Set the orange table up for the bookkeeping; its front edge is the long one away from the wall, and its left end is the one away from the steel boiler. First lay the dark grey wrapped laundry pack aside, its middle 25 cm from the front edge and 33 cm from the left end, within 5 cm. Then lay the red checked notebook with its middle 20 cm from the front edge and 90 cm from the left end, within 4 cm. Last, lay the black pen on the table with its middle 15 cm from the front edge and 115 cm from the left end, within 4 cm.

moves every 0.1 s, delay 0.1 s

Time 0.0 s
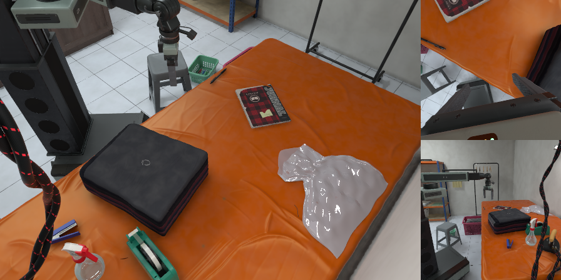C551 R463689486501600500504500400110e442622500

hold
R509500502500500499500
R522500505500499497500
R537500508501498495500
R548499511501498493500
R555499512501497492500
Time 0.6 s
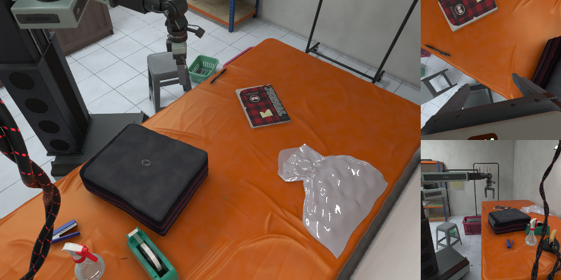C551 R474689489506600501506501400110e447622501

R556498513501497492500
R556497512501497492500
R556497513501497492500
R556496513501498492500
R556496513501498491500
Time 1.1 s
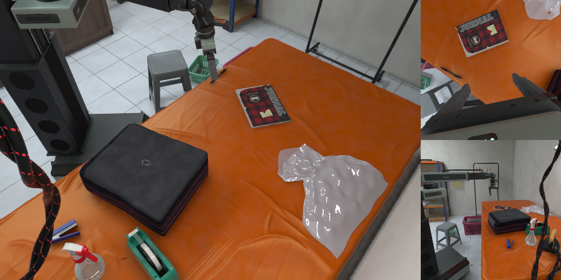C551 R503688496518598503511501401110e467622504

R556495512501497491500
R556494513501497491500
R556494512501497491500
R556494513501497492500
R556493513501498492500
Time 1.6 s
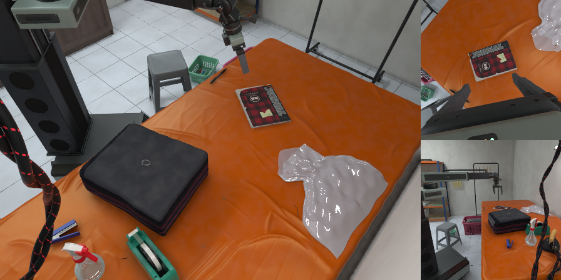C551 R533685503532595506516501401110e486622507

R556492513502498491500
R555492513501497491500
R555491512501497491500
R556491512501497491500
R555491512501498492500
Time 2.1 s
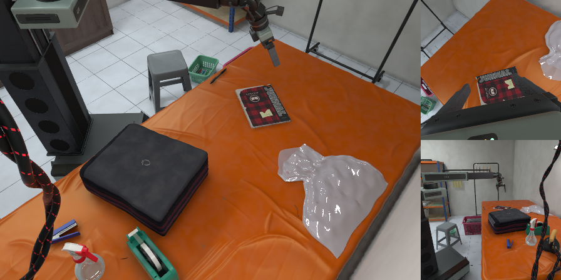C551 R562682510544589510521501402110e507622510

R548491511501498493500
R537492509501498494500
R523494505
R509497502500500498500
hold
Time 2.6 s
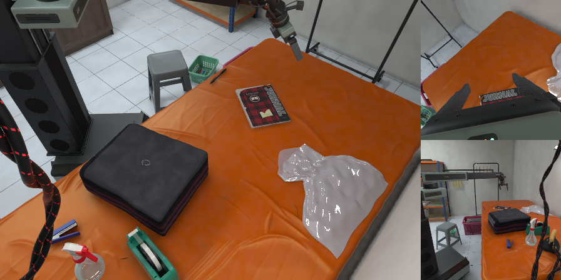C551 R582679514551585513524500403110e523622513

hold
R500499499
hold
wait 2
R500500499
hold
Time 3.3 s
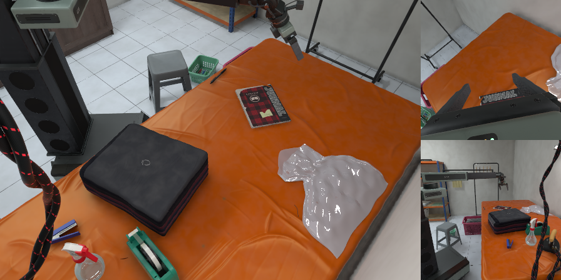C551 R582679514552584513524500403110e523622513

hold
R501499501500500499500
R507495503501500496500
R512492506502500494500
R509494504501500495500
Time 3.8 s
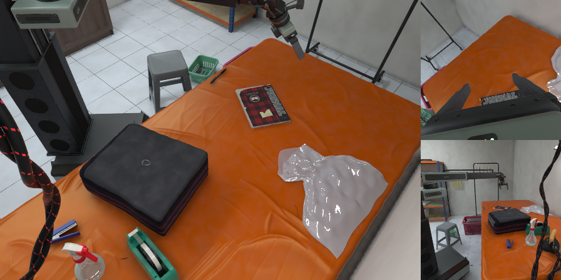C551 R583677515555583514524500403110e523622513

R504497502
hold
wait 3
R499501500
R499504500
R500509500e500509499
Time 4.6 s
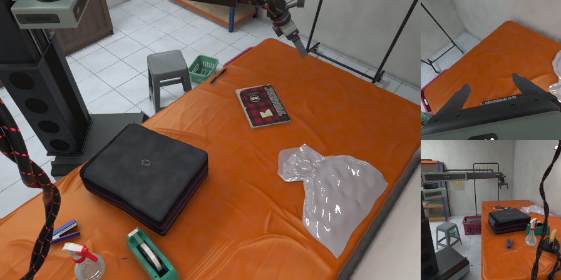C551 R585676516557581514524500403110e523622513

R500514499e501514499
R500519500e501519499
R500523500e502521500
R500527500e503523500
R500529500e505523500
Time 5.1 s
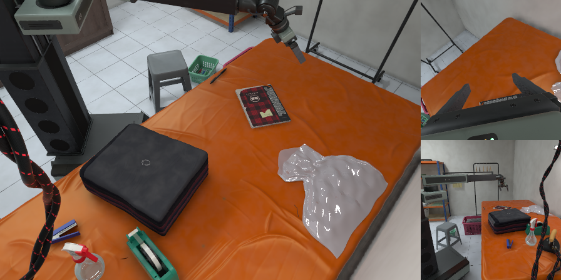C551 R585684516557581514524500403110e523630513

R500528500e503523500
R500527500e502523500
R500526500e501523500
R500527500e502523500
R500527500e501523500
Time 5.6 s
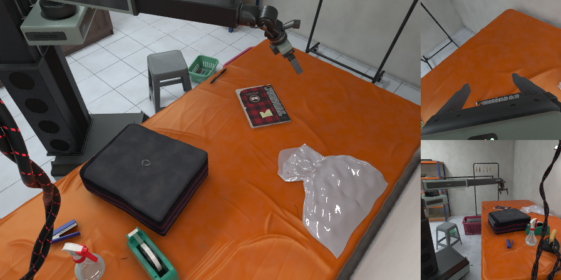C551 R585698515556582513524500403110e524643513

R500527500e501523500
R499526500e500523500
R499526500e500523500
R500526500e501523499
R500526500e501523499
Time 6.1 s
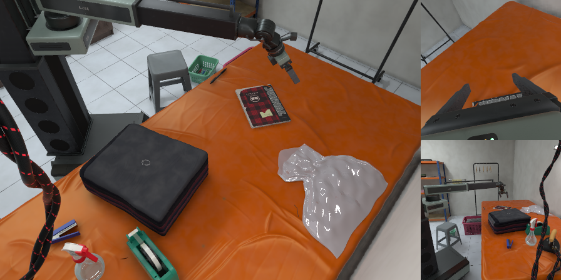C551 R585710516556582513524500403110e524655513

R500527500e501523500
R500526500e501523500
R500526500e501523500
R500526500e501523500
R500526500e501523499
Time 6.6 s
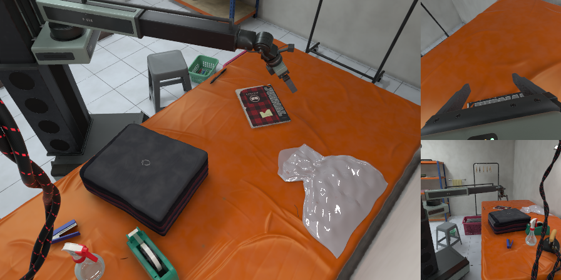C551 R585723516556582513524500403110e524668513

R500526500e501523500
R500526500e501523500
R500524500e499523499
R500519500e496522499
R499514500e497516499
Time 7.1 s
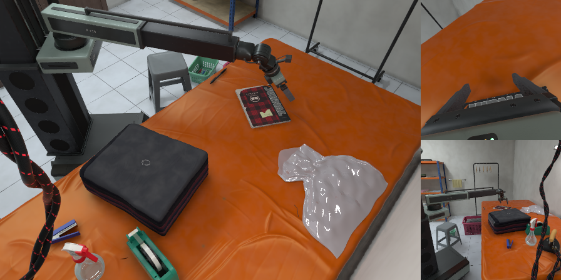C551 R585735516556582514524500403110e524680513

R499507500e499508499
hold
hold
hold
hold
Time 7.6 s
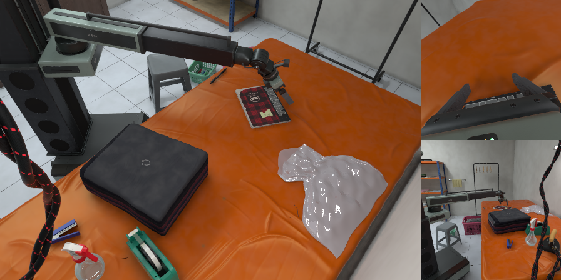C551 R585739516557581514524500403110e523685513

R500501500
R500507500e501507499
R500513500e501513499
R500514500e501514499
R500509500e501509499
Re501503499
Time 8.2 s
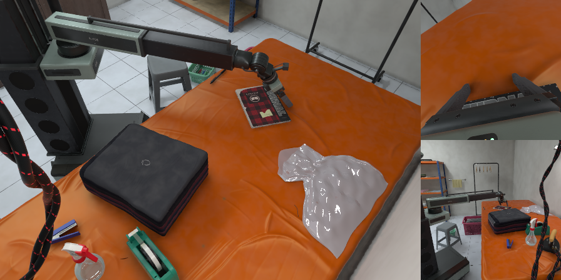C551 R585743516558580514524500403110e523689513

hold
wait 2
R500501500
R500499500
R500498500
hold
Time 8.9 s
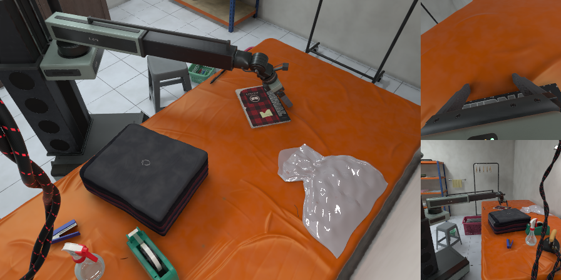C551 R585743516558580514524500403110e522689513

hold
R497499498
R492499497
R488499494500501500500
R485499492500503500500
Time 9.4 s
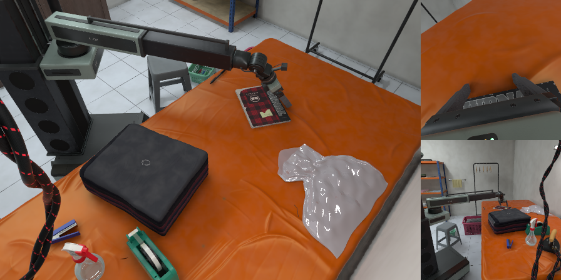C551 R583743515558581514524500403110e521689513

R481499489500506501500
R477500486500508501500
R471500484500511500500
R466500484500512500500
R462500486500512500500
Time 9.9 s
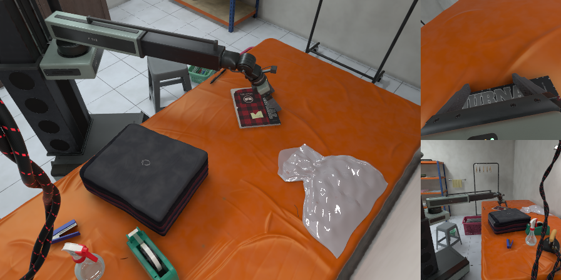C551 R571742508559580506510500400110e510688512

R462500488500510501500
R468500493500507501500
R477501496500505500500
R488501499
hold
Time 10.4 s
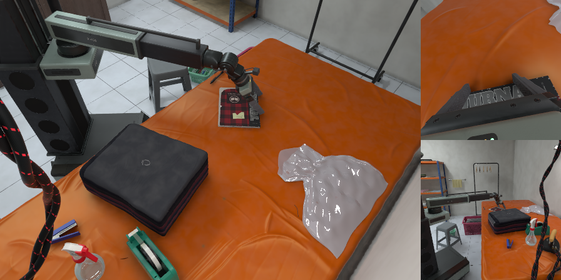C551 R555742503560580497495500400110e492688513

hold
hold
R500496500e502494499
R500489500e502487499
R500484500e502483499
R501486500e502486500
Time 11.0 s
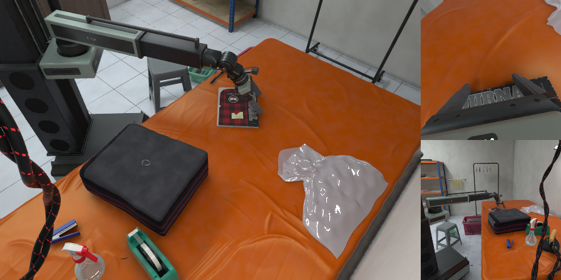C551 R554740503559580497495500400110e491686513

R501493500e502492500
hold
hold
R495499504500504500500
R490499508500510499500
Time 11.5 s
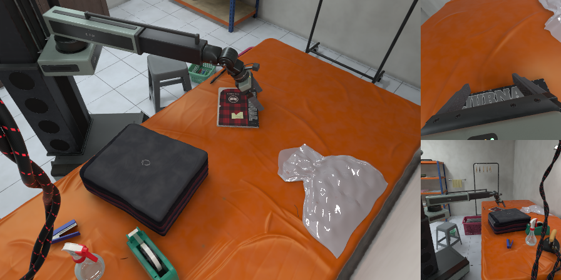C551 R554737503559581497495500400110e491683513

R485498512499515499500
R482498513498517499500
R480496514498519499500
R480496514499519499500
R480497515499519498500
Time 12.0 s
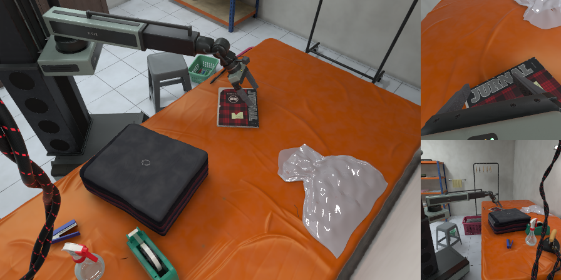C551 R546736510557579478466499406110e484683529

R480498514499519498500
R480497515499519499500
R479497515499519499500
R479497515499519499500
R479497515499519498500
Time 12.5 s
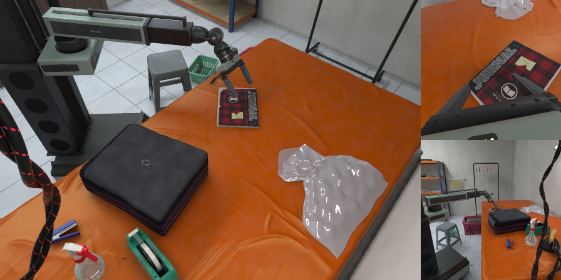C551 R535734517549577459436499423110e478683547

R479497515498519498500
R479497515498519499500
R479498516499520499500
R479498515499519499500
R482498513499515499500
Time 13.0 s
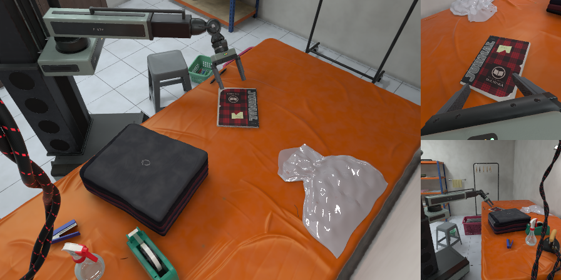C551 R523733526533575442414500450110e476683564

R487499509500511500500
R494499505500506500500
hold
hold
R500500500
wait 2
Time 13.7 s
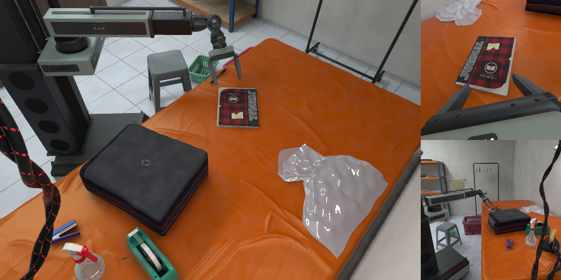C551 R519733529526574438408500462110e477683570

hold
R500500501
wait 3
R500502500
R500509500e500508499
R500517500e500516499
R500521500e500521500
R500520500e500521500
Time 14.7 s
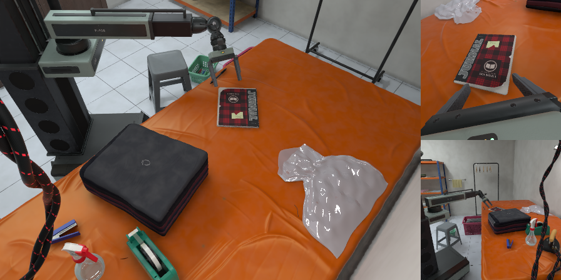C551 R519736529526574438408500462110e477686570

R500515500e500515500
hold
hold
hold
hold
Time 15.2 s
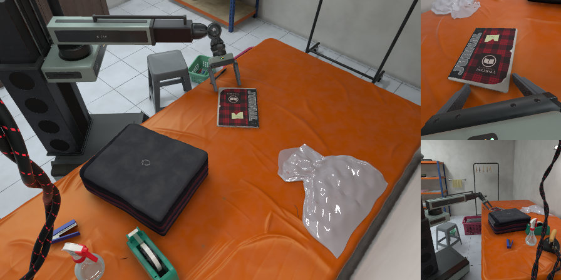C551 R519742529526574438408500462110e477693570

R501500496
R502500491
R504500487
R506500483
R508500476500501500500
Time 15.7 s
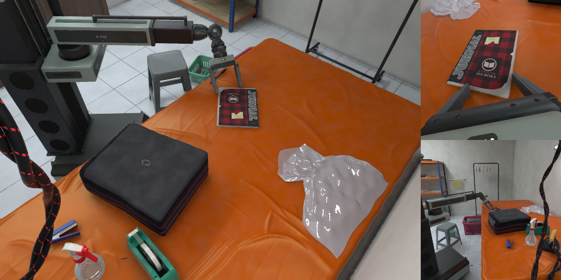C551 R520742525526574438408500462110e478693568

R508500470500503500500
R510500464500504500500
R512500460500505500500
R513499458500506500500
R512499458499506501500
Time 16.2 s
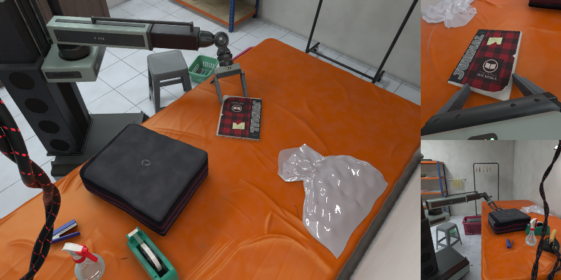C551 R526742508522575437405501467110e485693554

R510499457499505501500
R508499457500505500500
R506500457500505500500
R504499457500504500500
R501499455500503501500
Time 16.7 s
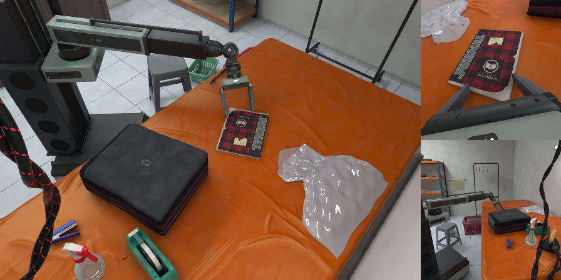C551 R530742485516574435403500476110e494693536

R499499455500503501500
R497499456499503500500
R495500457499502500500
R493500457
R492500457500501500500
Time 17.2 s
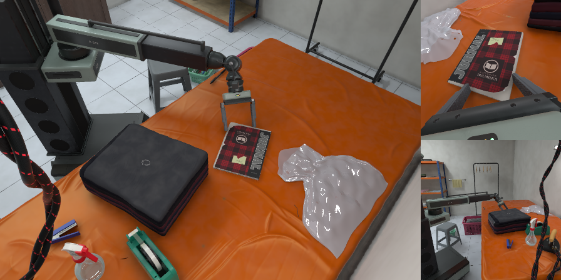C551 R529742462513574435402500480110e497693516

R490500457
R489499459499501501500
R491499466
R493499476
R496500487
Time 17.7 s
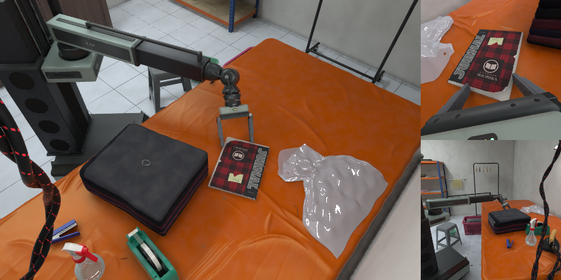C551 R525742442513574434402500481110e494692498

R499500496
hold
hold
R500498499
R500492499e501492500
R500484500e501484500
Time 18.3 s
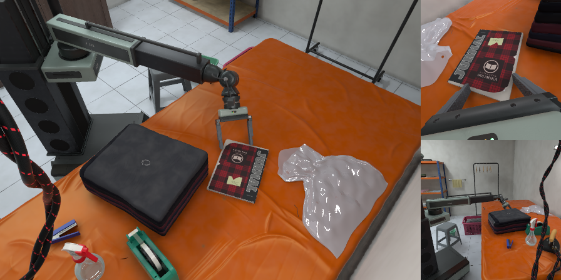C551 R524742440513574434402500481110e493692495

R500476500e500479502
R500471500e500477503
R500471500e499477503
R500473501e500477502
R500474500e500477501
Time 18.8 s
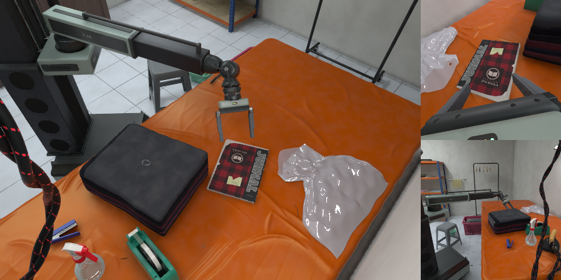C551 R524729440513573433402500481110e493682496

R500475500e500477500
R500478500e500477498
R500484500502500500500e501481497
R500492500e500490498
hold
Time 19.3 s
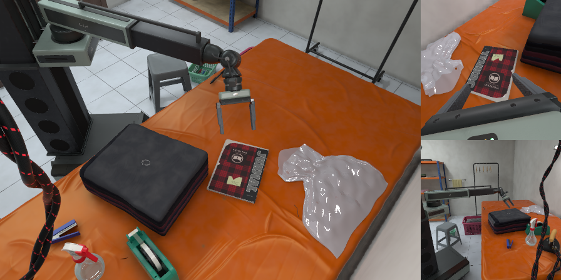C551 R524719440512574434402500481110e493670495

hold
hold
hold
R498503513502503500460
R496507527505505499460
R494510540507507498460
